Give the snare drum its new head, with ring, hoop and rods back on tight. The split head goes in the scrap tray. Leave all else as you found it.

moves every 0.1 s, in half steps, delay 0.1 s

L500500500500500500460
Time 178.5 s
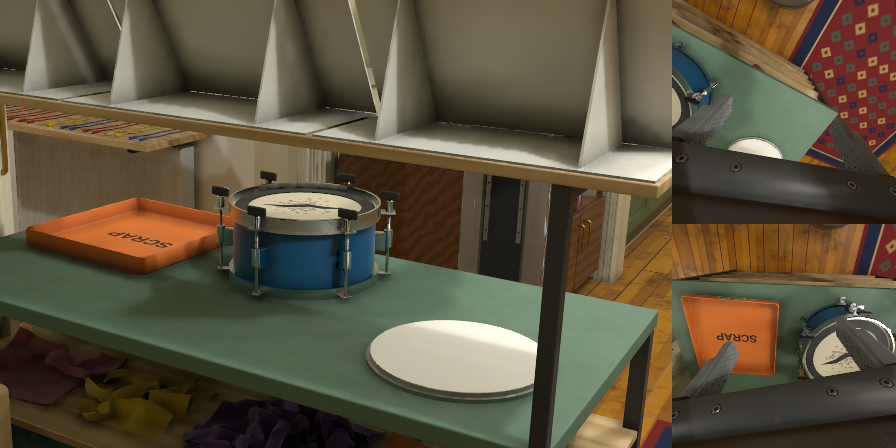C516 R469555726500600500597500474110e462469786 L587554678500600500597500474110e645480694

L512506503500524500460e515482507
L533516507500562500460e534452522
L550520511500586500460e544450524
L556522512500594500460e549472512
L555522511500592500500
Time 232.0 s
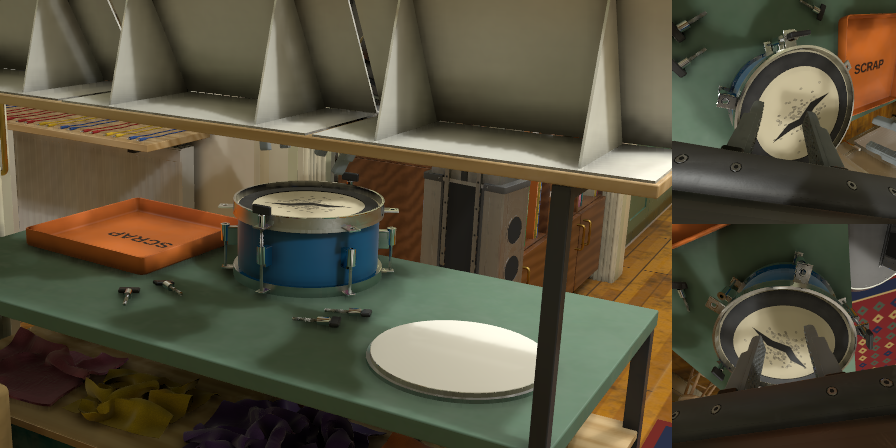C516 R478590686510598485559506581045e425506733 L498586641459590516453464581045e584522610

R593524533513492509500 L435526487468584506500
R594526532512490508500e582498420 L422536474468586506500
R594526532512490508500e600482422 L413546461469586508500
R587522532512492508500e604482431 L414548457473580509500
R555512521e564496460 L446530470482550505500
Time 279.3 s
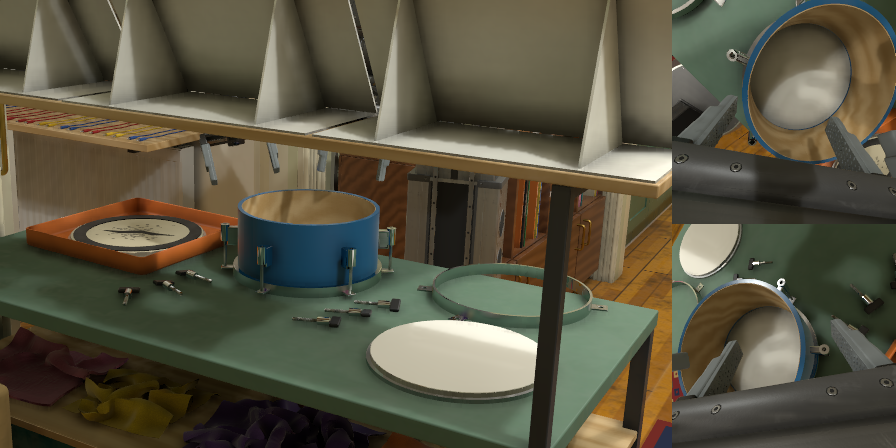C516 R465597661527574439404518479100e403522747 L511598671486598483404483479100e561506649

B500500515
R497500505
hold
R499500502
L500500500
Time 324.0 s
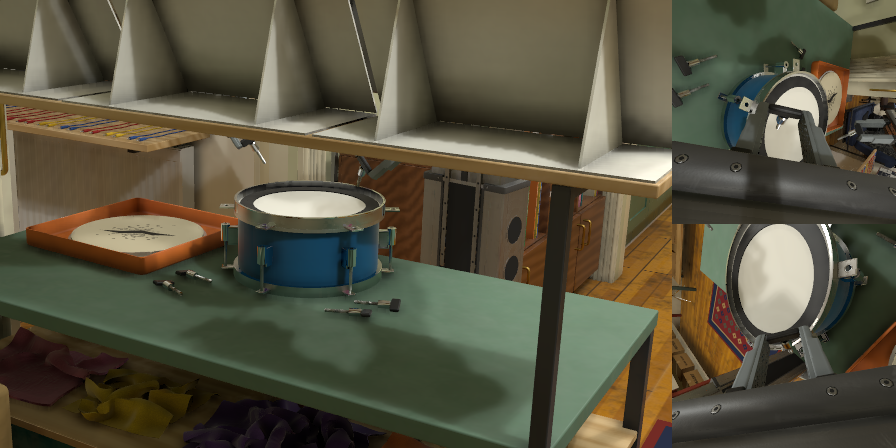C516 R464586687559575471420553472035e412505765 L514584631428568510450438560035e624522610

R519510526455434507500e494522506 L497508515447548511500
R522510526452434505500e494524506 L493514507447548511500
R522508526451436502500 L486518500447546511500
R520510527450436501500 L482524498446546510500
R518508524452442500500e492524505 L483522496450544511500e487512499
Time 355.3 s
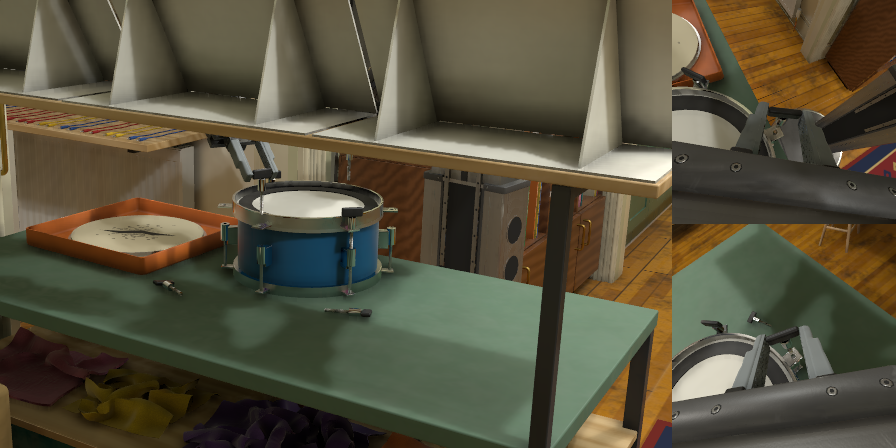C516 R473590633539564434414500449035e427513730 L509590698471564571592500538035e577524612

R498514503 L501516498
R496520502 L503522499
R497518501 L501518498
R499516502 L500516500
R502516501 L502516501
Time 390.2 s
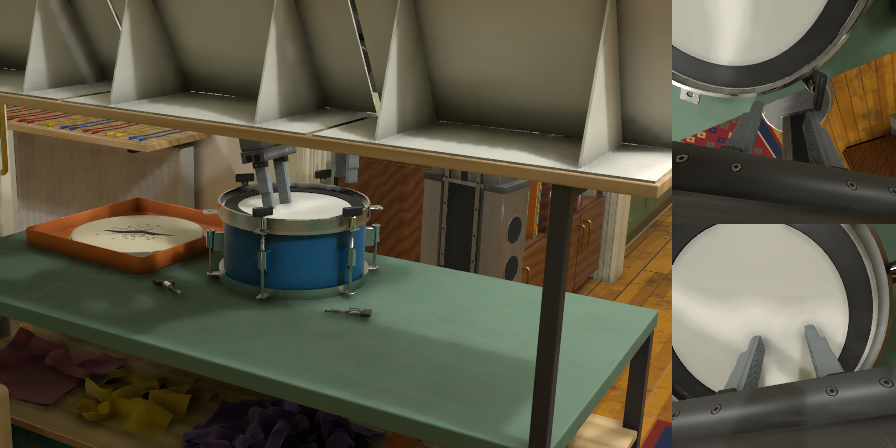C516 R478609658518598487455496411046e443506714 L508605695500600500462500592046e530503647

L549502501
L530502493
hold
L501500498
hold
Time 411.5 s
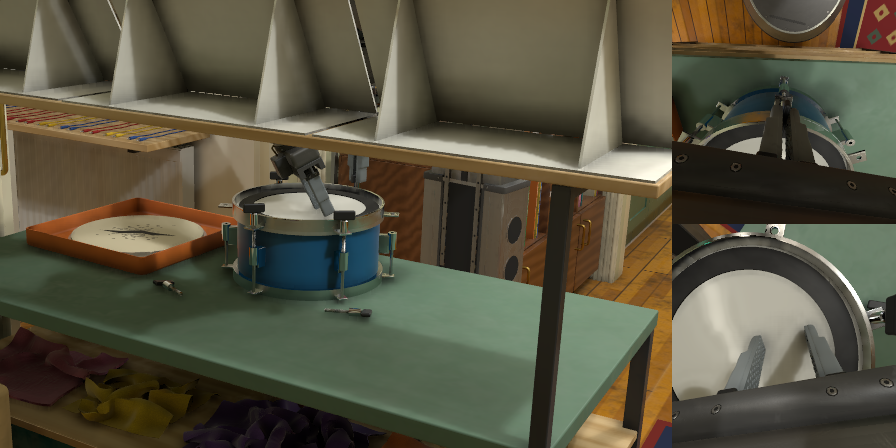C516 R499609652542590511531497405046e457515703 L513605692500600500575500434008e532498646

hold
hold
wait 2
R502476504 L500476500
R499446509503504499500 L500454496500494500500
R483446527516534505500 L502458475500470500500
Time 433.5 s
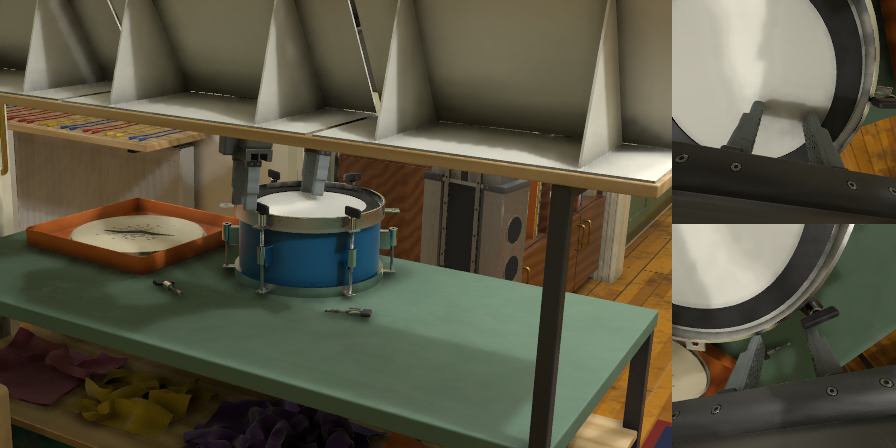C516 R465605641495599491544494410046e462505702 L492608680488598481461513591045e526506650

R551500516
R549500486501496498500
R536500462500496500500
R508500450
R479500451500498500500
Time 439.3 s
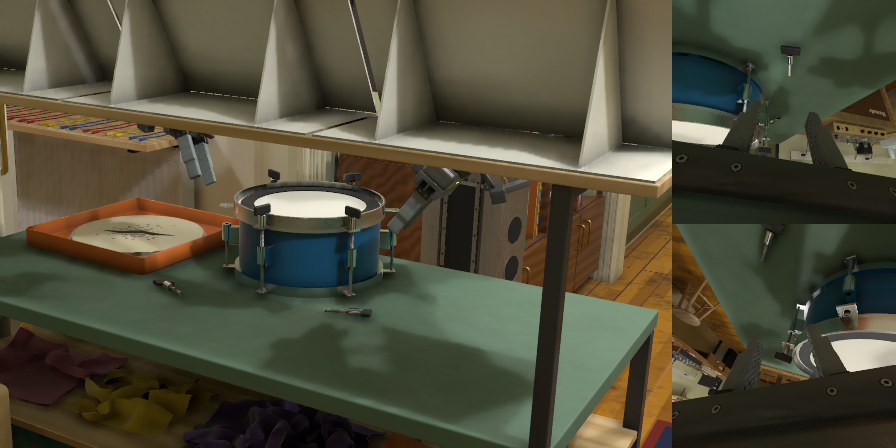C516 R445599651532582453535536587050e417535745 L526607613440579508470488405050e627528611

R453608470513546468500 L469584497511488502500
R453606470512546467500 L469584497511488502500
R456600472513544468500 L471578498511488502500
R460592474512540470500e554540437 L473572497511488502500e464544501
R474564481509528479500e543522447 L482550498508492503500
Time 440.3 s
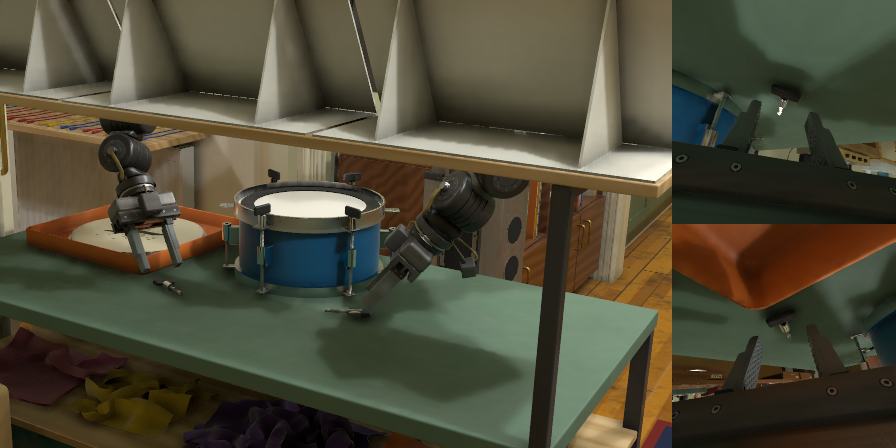C516 R430633641538577448581500558050e432556729 L517633611436576511484500401050e614547611

R506512494 L494514501500498500500
R511530490 L488530504500496500500
R510534492 L490532505500496500500
R503524495 L494524501
R499512497 L500512500
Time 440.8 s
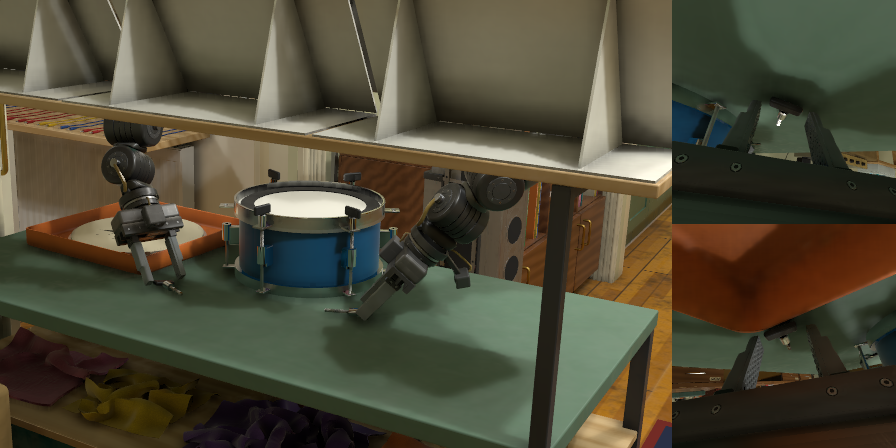C516 R431639640538577448581500559050e436558726 L515639612436576509486500401050e611550612

L502504501
hold
hold
R500500500500502500460 L500500500500500500460
R500500500500502500460 L500500500500500500460
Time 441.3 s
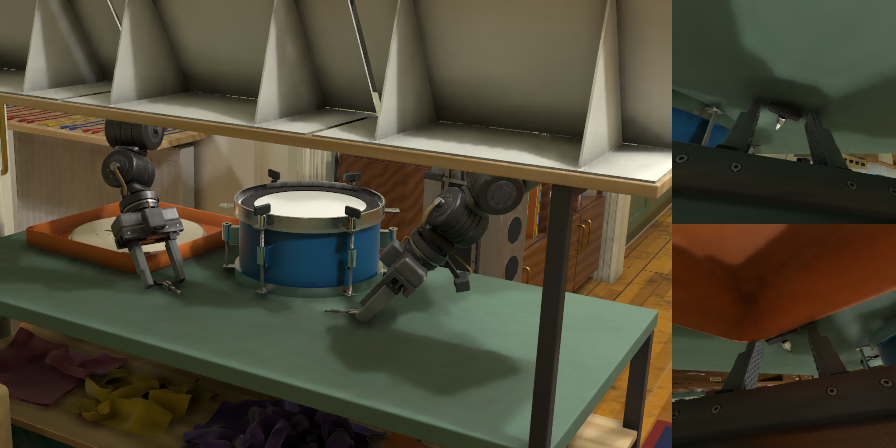C516 R431640640538577448581500558050e438559724 L515640612436576509486500401051e611551612

R500500500500500500460 L500500500500500500460
R500500500500500500460 L498500499500500500464
hold
hold
hold
hold
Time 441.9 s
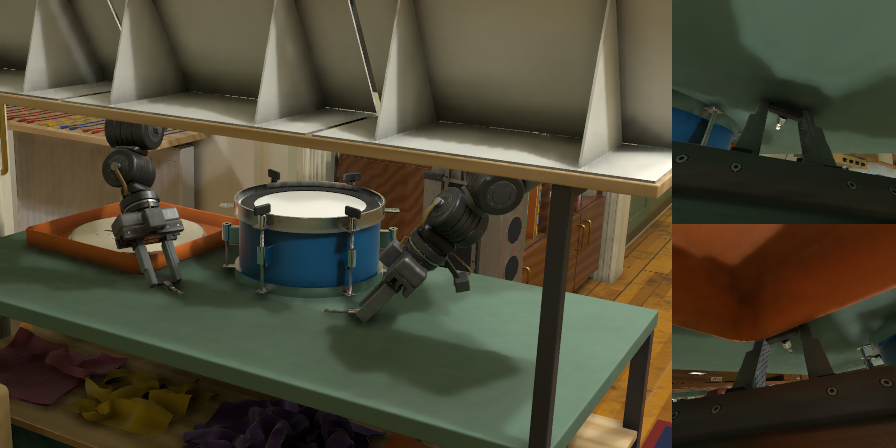C516 R431640640537576447582500558035e437559725 L515640612436576509486500401035e611551612

hold
hold
L501500503
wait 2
R499498502 L500496500
R500476500 L500476500
R500456500498494503500 L502448501498502499500
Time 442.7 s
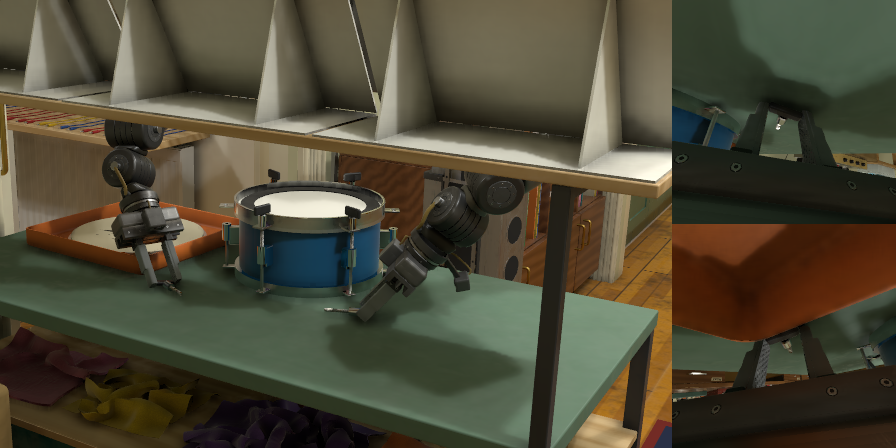C516 R431639640537577448582500558035e437559725 L515639612436576509486500401035e611551612

R501454510489472514500 L514418504488518500500
R504466519478450526500 L527394503479536503500e535424489
R503470521470440533500 L531384503476544504500
R504472519470438533500 L533382504475544505500
R504472519470440533500 L533384504475544505500
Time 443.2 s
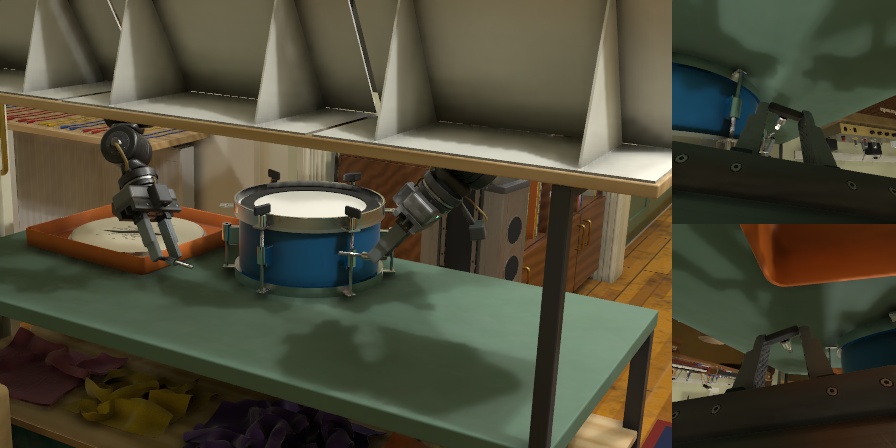C516 R432629643541576449552527581035e428553732 L520613612437577513462484409035e619536610

R504472519468440532500 L532386506474544507500
R503472521465440532500 L530396509471548508500e534438510
R503472521465440532500 L526414515470552509500
R501472520465440532500 L520442525466560512500
R501472520465440532500 L516472534463568514500
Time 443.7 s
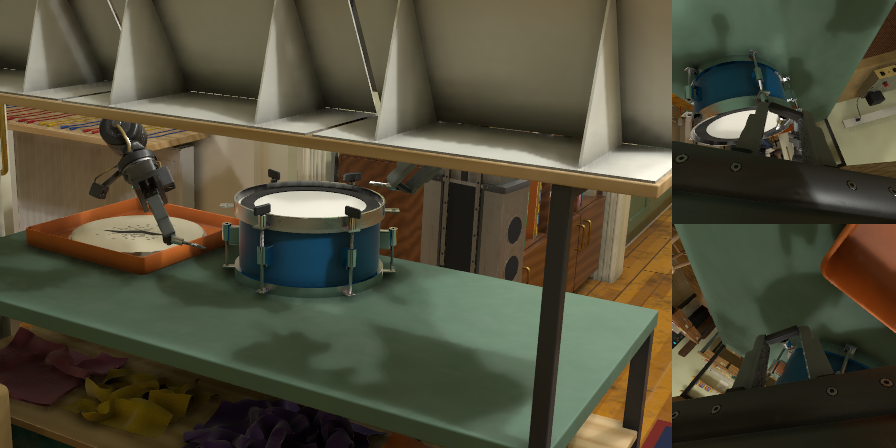C516 R433621649546573450490560579035e422545739 L528586615438576520430459442035e630520612

R504472519463440531500 L512492541460570517500
R503472521462442530500 L512498541460570522500
R503472521462442530500 L511500543460572525500e505492503
R503472521461442532500 L511498543460572525500
R503472521459442531500 L512498544459570526500
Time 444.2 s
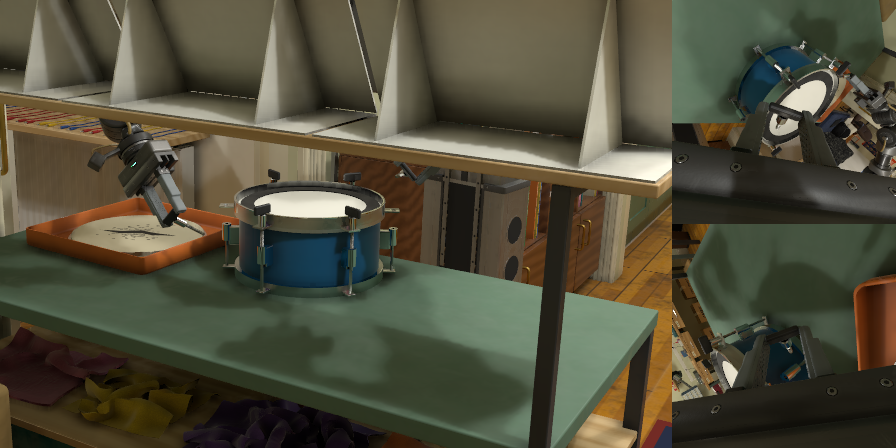C516 R434614654552571452436569534035e418536744 L531585626442575532425435514035e633517613

R504472519459444531500 L512498544462570530500
R503472518457444530500e494464513 L511500543463570531500
R506468520457444530500 L511500543462570533500
R513460520458446528500 L511498543463568536500
R523448520459448526500 L510498544465566537500
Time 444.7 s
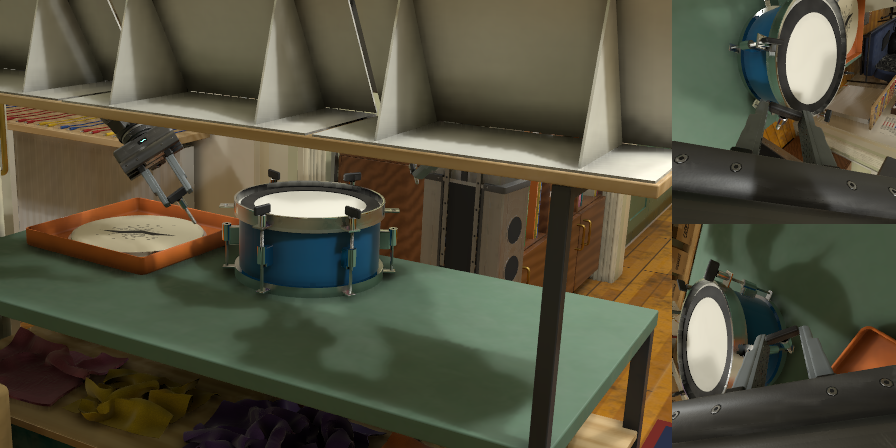C516 R435606660557568454418547468035e415527748 L534584638445572542475437574035e634517614

R539430518460452525500e492452528 L505502548464566538500e491500499
R551418516462454523500e492448531 L499506554464568541500e484500495
R553426517464458522500e494458527 L488512563466564542500
R555442514468462520500e497464524 L477520573465564544500
R552486507478474512500e500492504 L470522576465564547500
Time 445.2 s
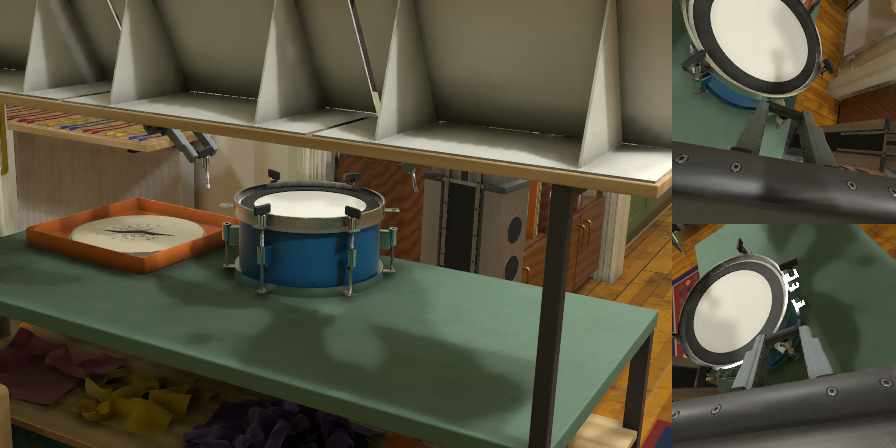C516 R447587664561565455435510425035e413514755 L533586653448567552546470584035e631518613

R547526501488486507500 L471520572469558544500
R529530499 L481512545482536529500
hold
R502500501498500499500 L502500501
L503500499500500500500
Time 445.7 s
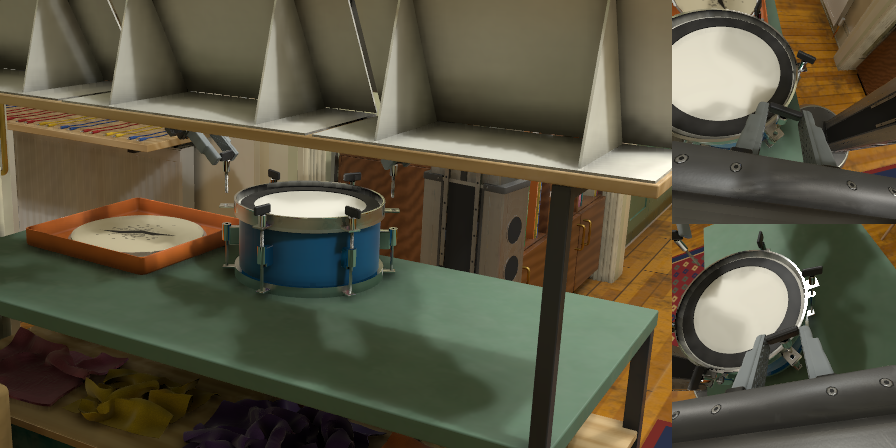C516 R455590665563564456442501419035e413514755 L528590665450564558576500565035e621522610

R500498500500500500500
R498502499
R496512502 L499510497
R495520504 L503520495
R496520502499500502500 L502522497497500501500
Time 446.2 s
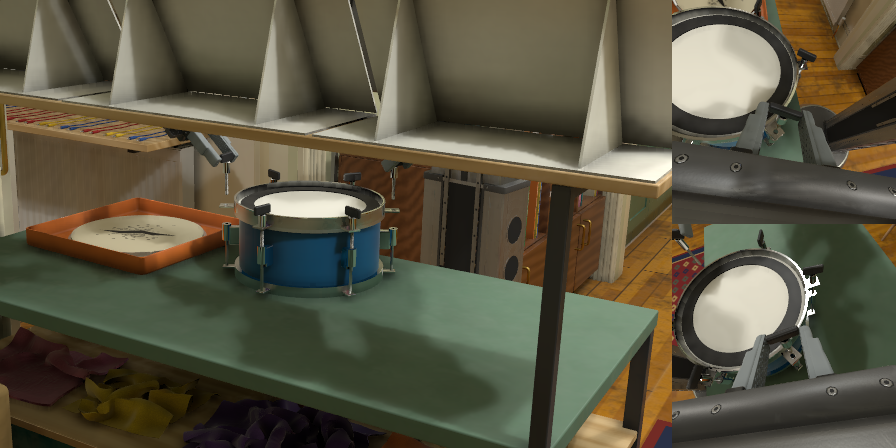C516 R454592665563564456442500418035e413515755 L528592665450564558576500565035e621523610

R499516502 L501516498
R499516502 L502516501
R500516500 L502516501
L500510500
R500502500
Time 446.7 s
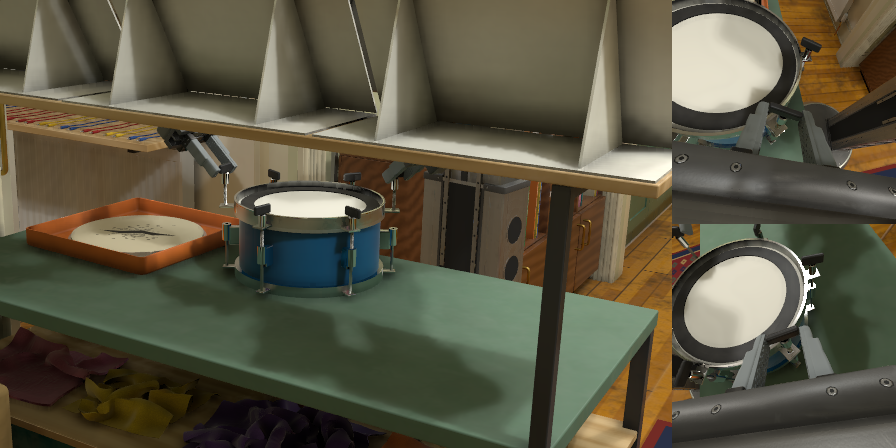C516 R454596665562564456442500418035e413518754 L529596664450565557576501565035e620526610

hold
hold
hold
R500514500502510501500 L500514500500490500500
R502528501502520501500 L500528500500480500500
R502534501500522500500 L503532499500478500500
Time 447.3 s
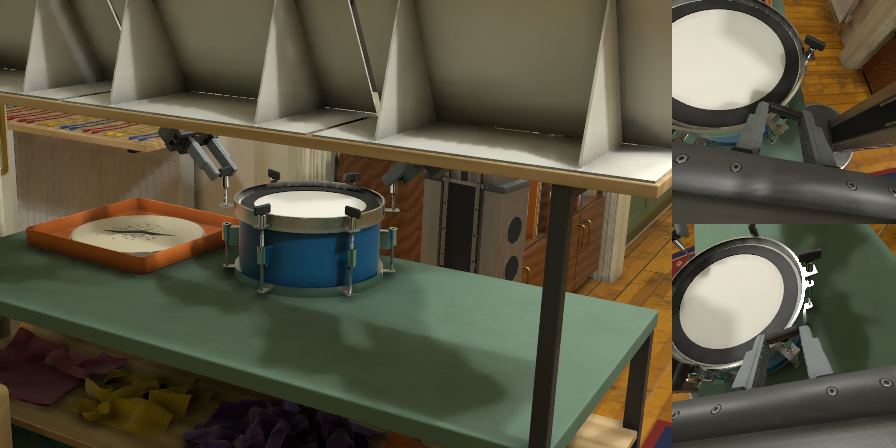C516 R454598665560565453438500421035e413519755 L529599664447565555572501569035e621527610

R502528501498516499500 L503528499500484500500
R500522500498508499500 L502524501500490500500
R500518500500504500500 L500518500500498500500
R500510500500510500500 L500508500500510500500
R500502500500520500500 L501502498500518500500
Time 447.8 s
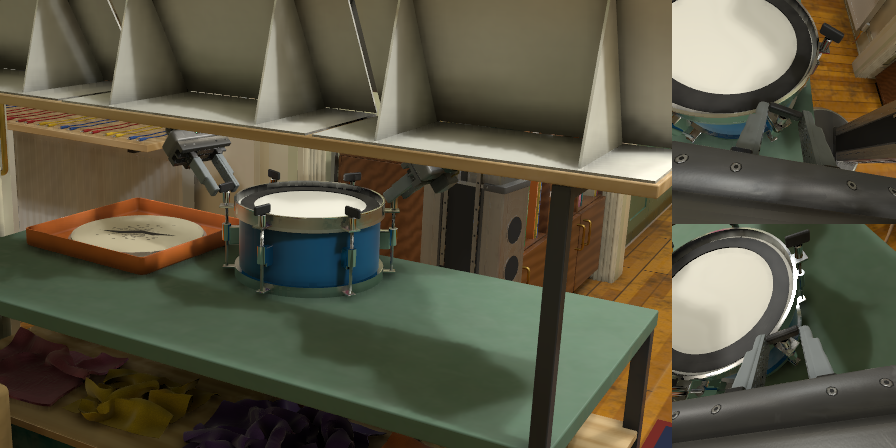C516 R455605665554565446430500429035e412525757 L529605664442565550566501575035e623533611

R497502501500526500500 L501502498500526500500e471484493
R497502501500528500500 L501502498500528500500
R497500501501518498500 L501502498500520500500
hold
hold
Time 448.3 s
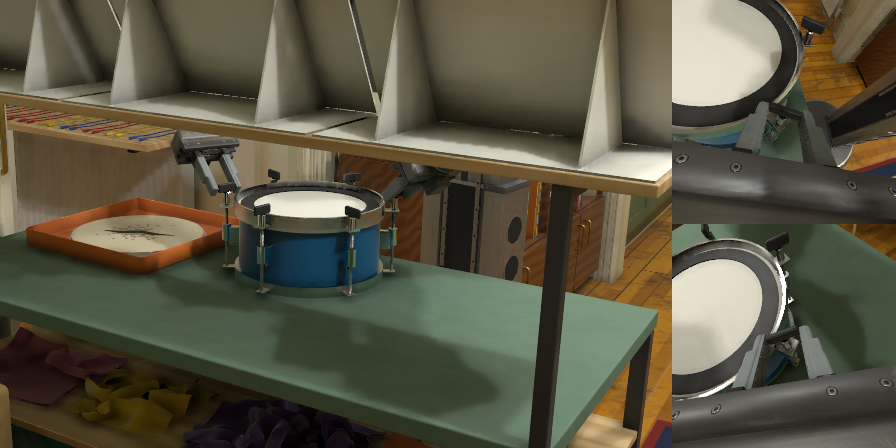C516 R455605665543564437418500443035e411526761 L529605664453564561579501561035e617530609

R497504501 L501502498498500499500
R497506501
R497506501502502501500
hold
hold
R498502499 L500500500
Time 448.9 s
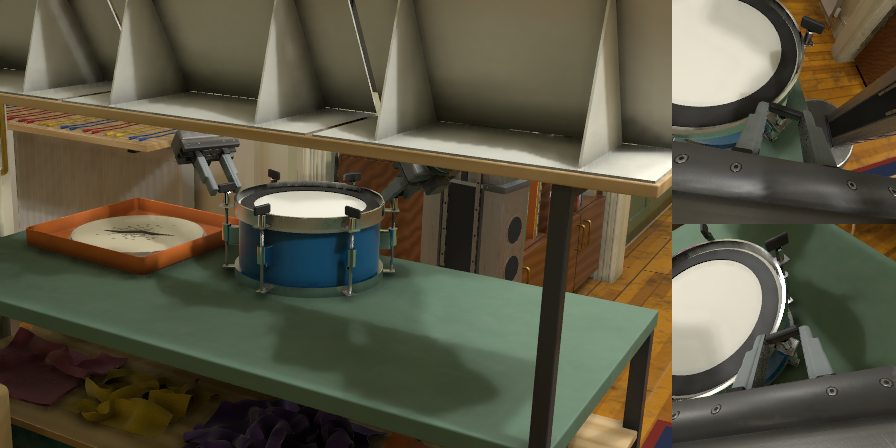C516 R455605665543564436417499444035e410527762 L529605664453564561579501561035e617530609

R500498500 L500496500
R500496500
hold
hold
R500496500500500500511 L500496500500500500511
hold
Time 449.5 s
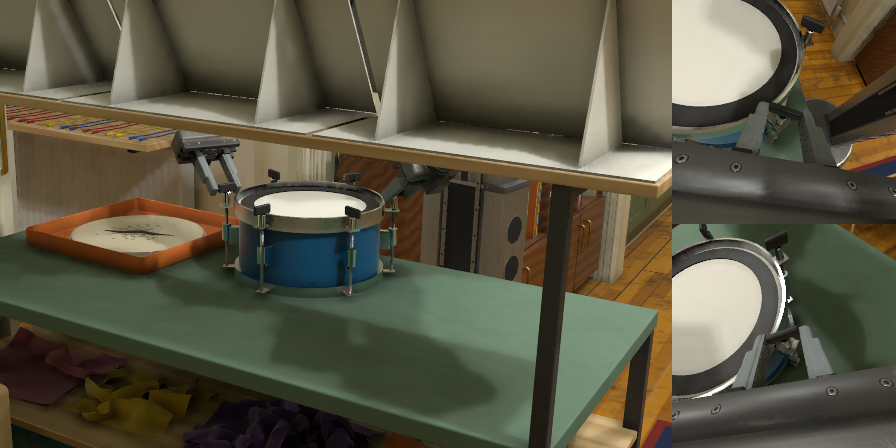C516 R455605665542565437417499444035e410526762 L529604664453565560579500561035e616530609

hold
hold
hold
hold
R500484500 L499500502488500490500
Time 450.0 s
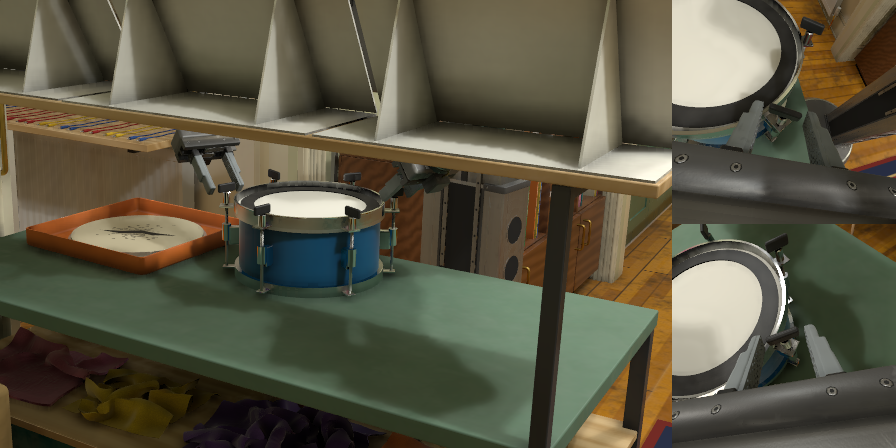C516 R455604665542565437417499444046e410526762 L529604664453565560579500561046e616529609

R500454500 L497496505463500472500
R524448499520496506500e515428462 L495496508446500458500
R567474500558492521500e555390374 L492500509441500455500
R590504496585490533500e597404312 L493506507441502455500
R597528493594490539500e630462294 L493508507443502456500
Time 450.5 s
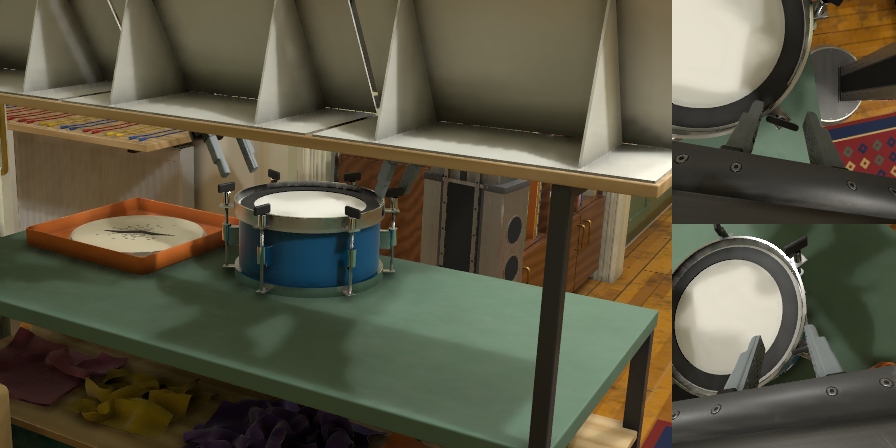C516 R463596665537583459419507442046e415512751 L527604667478593529580500561046e592514609

R582540498576492530500e625520331 L484506506452500464500e315456585
R547548504540496516500e575544405 L472500503469498478500e388486559
R512548508 L480498494486498489500
R498536506502500501500 L512498481495494497500
R502520501 L535500468500492500500
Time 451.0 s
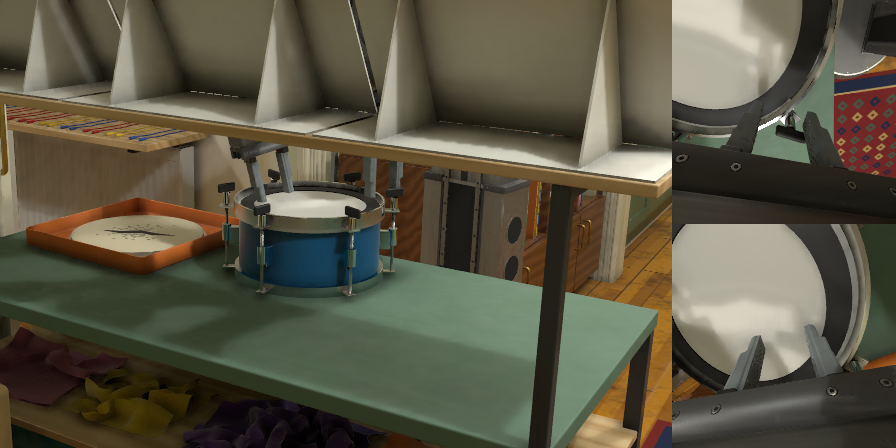C516 R476607665523597500419518444046e437514717 L524605666500600500579500561046e554503625

L537502453500490500500
R505508496 L520502446500490500500
L484502451500490500500
L461500468500490500500
L449500494500490500500
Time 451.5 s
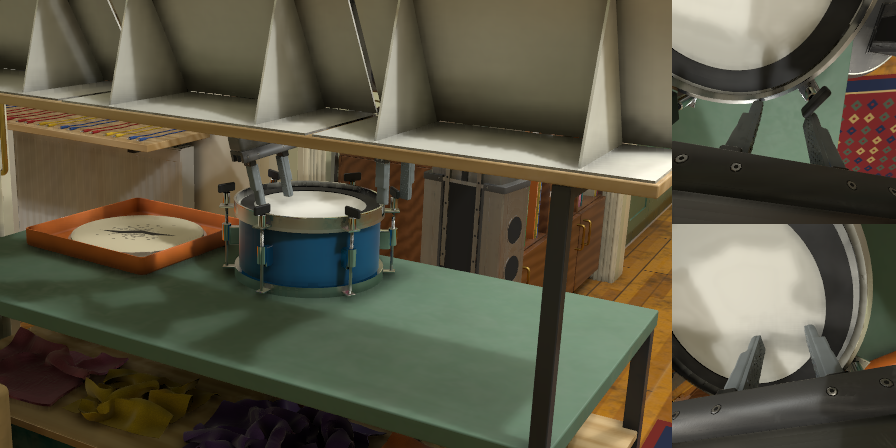C516 R476608665521598500419517444046e438515717 L527605655500600500573500569046e565503619

L453500517500492500500
L464500534500492500500
L484500544499490502500e462496523
L511502545499490502500e476494515
L536502533502490501500
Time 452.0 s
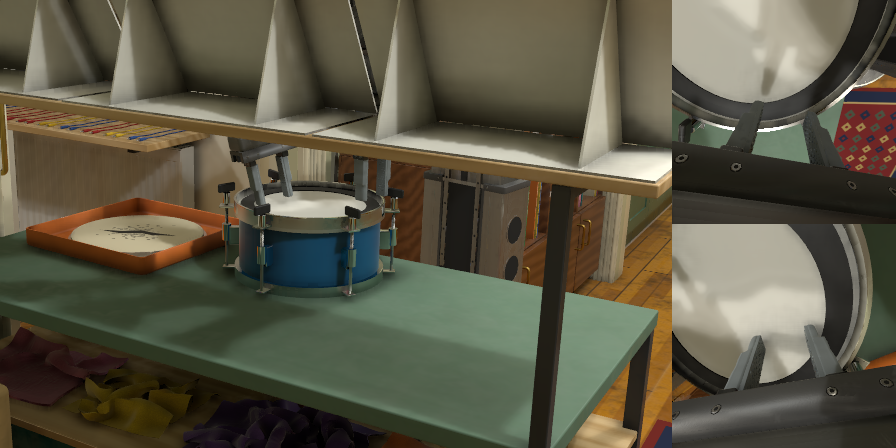C516 R476608665521598500419518444046e438515717 L519605662500600499567500575046e556504624

L550500508502490501500
L551500480501490498500
L544500462501490498500
L526502452500490500500
L497500448500490500500
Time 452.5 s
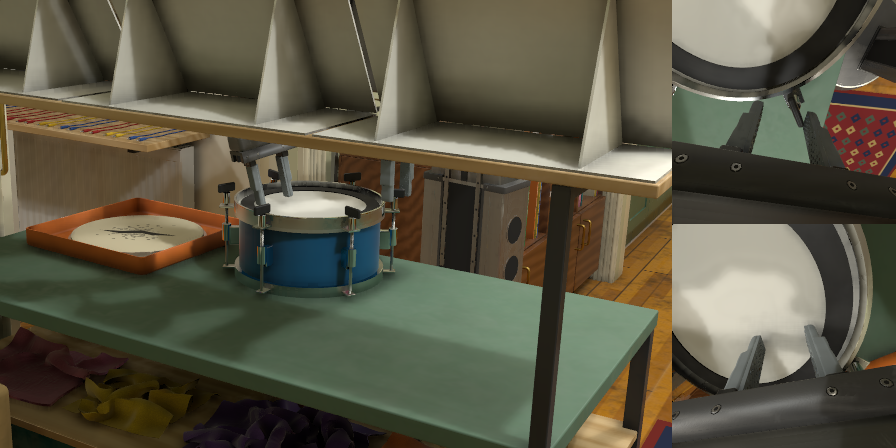C516 R476608665521598500419518444046e438515717 L530605660500600500559500581046e562504620

L472500458501490498500
L454500482500490500500
L448500507500490500500
L455500526499490502500
L473500538499490502500
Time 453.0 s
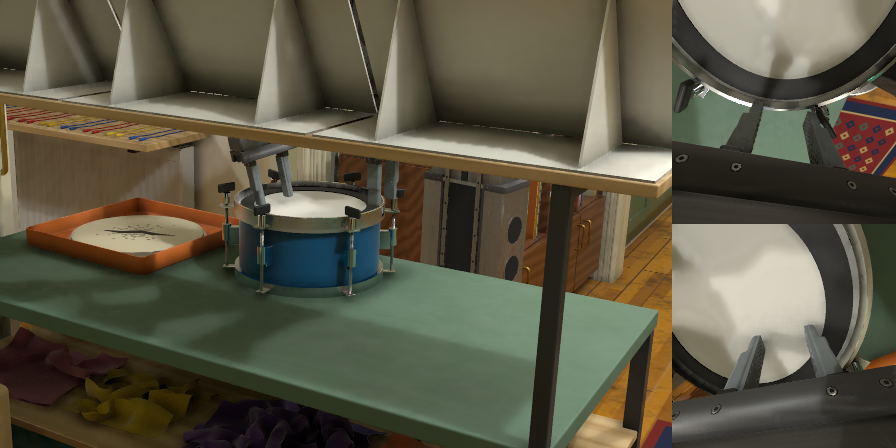C516 R476608665521598500419517444046e438515717 L522605655500600500551500586046e563505620

L503502547500492500500e469496518
L529502540500492500500
L546500518500490500500
L552500493502490501500
L551500473503490499500
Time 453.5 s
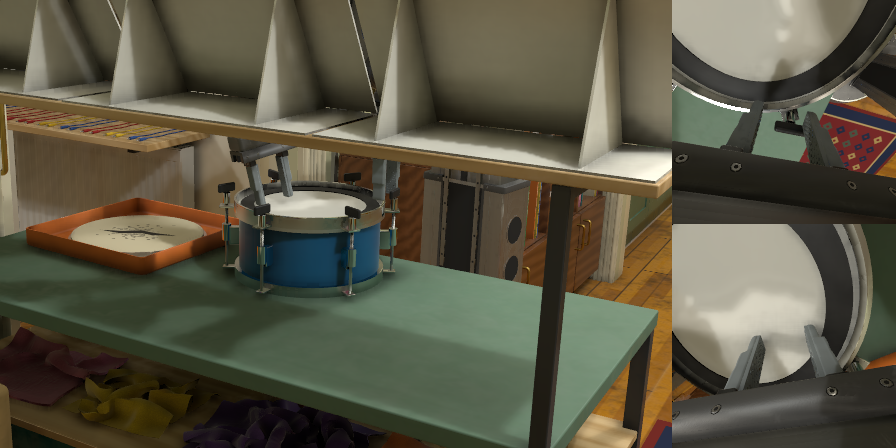C516 R476608665521598500419518444046e438515717 L526605663500600499544501590046e557504622

L536502459501490498500
L507502448500490500500
L481500452500490500500
L459500471498490499500
L451500495498490499500
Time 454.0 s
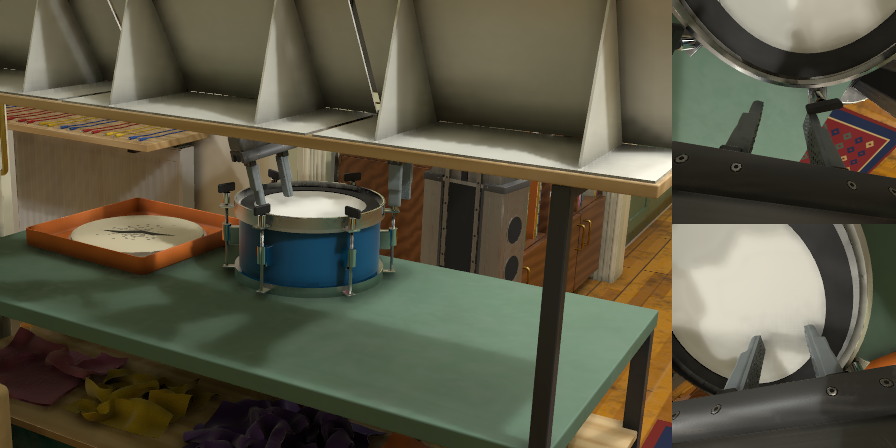C516 R476608665521598500419517444046e438515717 L530605653500600500535500594046e569505617

L451502516500490500500e457496520
L465502532500490500500
L490500546500490500500
L517500544502490501500
L539500528502490501500
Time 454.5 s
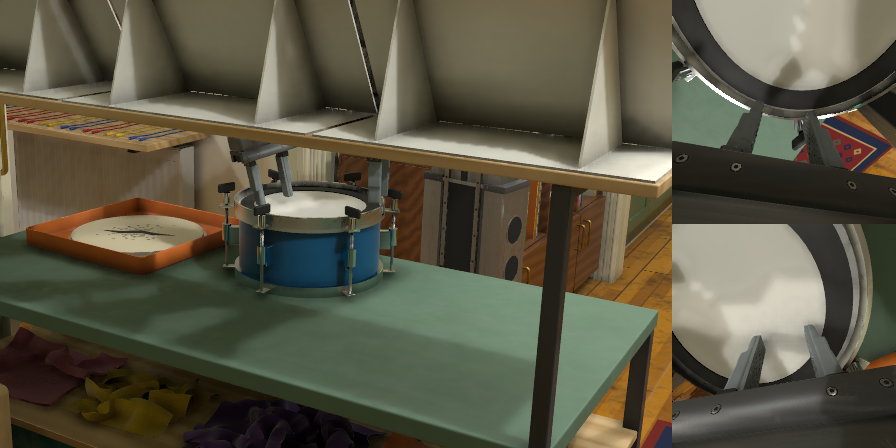C516 R476608665521598500419518444046e438515717 L522605660500600500526500597046e558505622

L553500506500490500500
L555502485500490500500
L542502468500490500500
L519500453500490500500
L492500450501492498500
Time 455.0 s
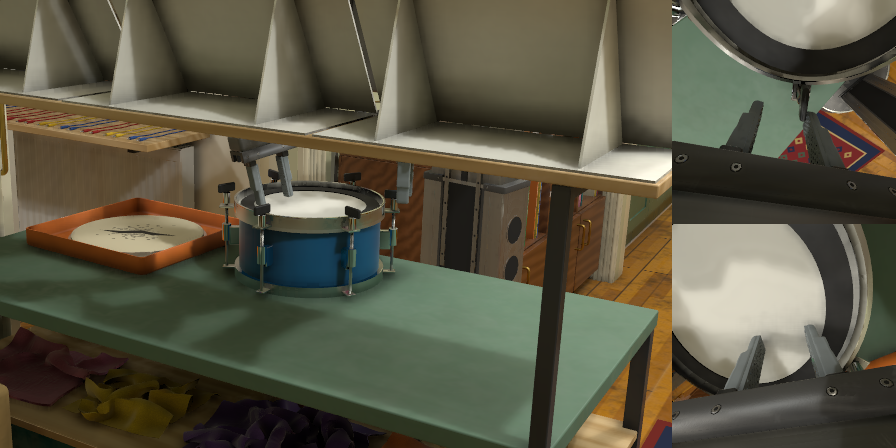C516 R476608665521598500419517444046e438515717 L533605658500600499517501599046e565505618

L467502462501490498500
L453502484500490500500e477496509
L446500506499492502500e459494519
L456500524499494502500
L479500544
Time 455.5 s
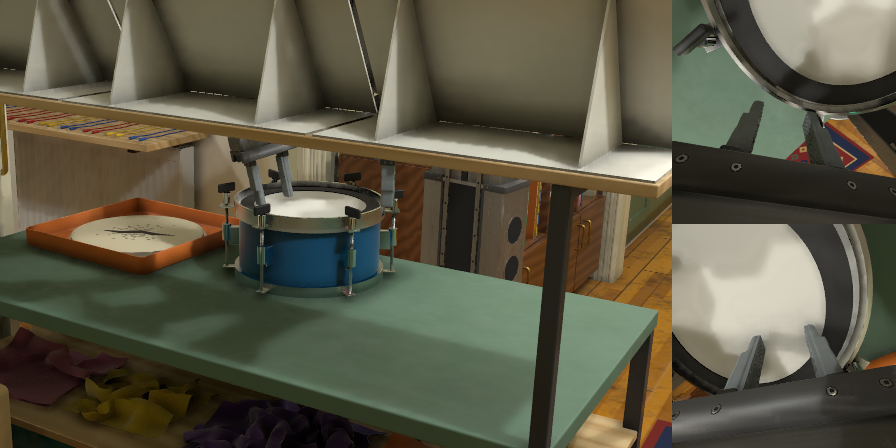C516 R476608665521598500419517444046e438515717 L524605654500600500509500600046e565505618

L506500547
L529500536
L538500519
L523502508
L509502501
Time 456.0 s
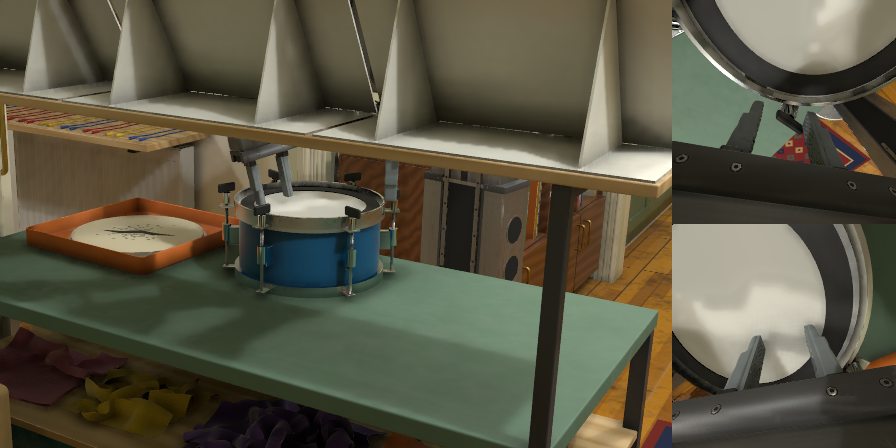C516 R476608665521598500419518444046e438515717 L528604663500600500508501600046e560505621

hold
hold
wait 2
L500502496
hold
hold
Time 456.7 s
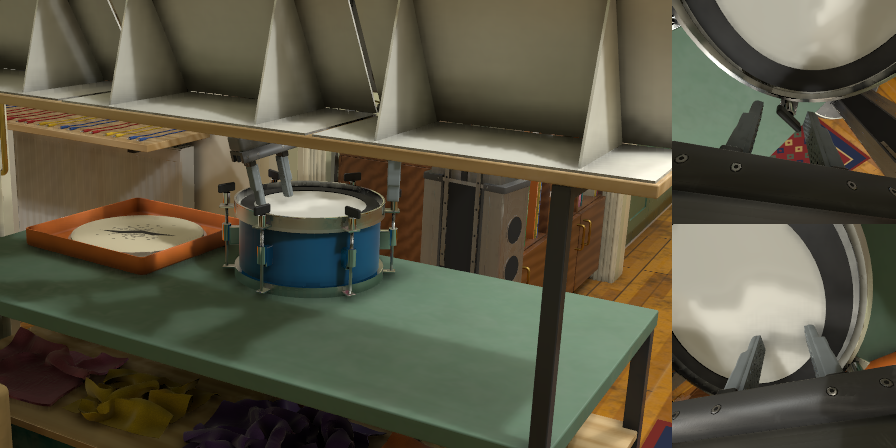C516 R476608665521598500419518444046e438515717 L528605663500600500508500600046e560505620

R504474498 L500474496
R499444502500500500500 L492450495501496503500
R466442519500500512500 L454458487503478525500
R435458542500500522500 L414484483506460547500e542516475
R418480550501500529500 L393508479511450557500e542554468
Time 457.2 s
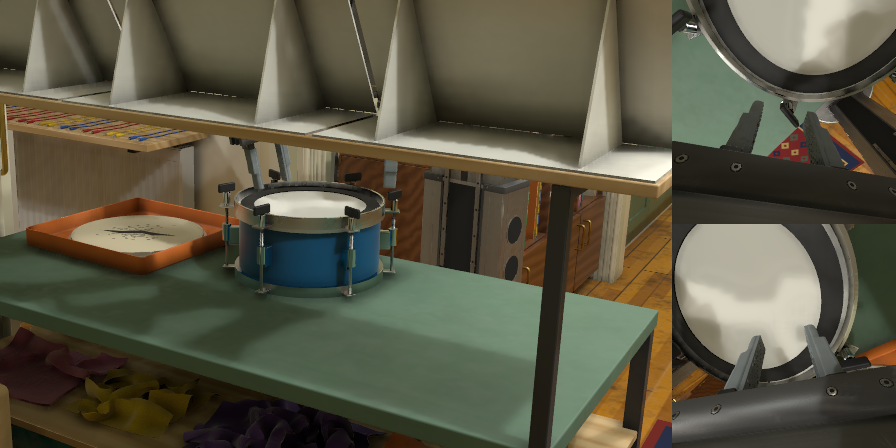C516 R474600667518598500418515444046e437508719 L524598661492600501501499600046e565501620

R423504546502498527500 L396528476514454556500e540584467
R451532528501500517500 L436544481510470537500e527582477
R487550506 L479550491e512564489
R521536490502502501500 L497540501e505540496
R543512478502506501500 L502526501
